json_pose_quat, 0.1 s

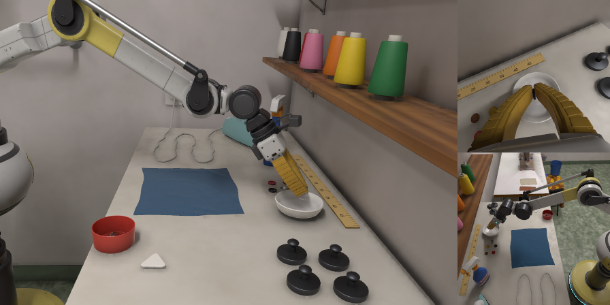R 489 -780 59, 30 -52 -80, -86 -50 0, 2. Camera -278 -1160 437, 74 59 -33, 64 -76 6
{"arm": {"position": [0.489, -0.780, 0.059], "rotation": [0.159, 0.823, -0.472, 0.275], "gripper": 0.002}}

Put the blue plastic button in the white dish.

{"arm": {"position": [0.489, -0.781, 0.051], "gripper": 0.000}}
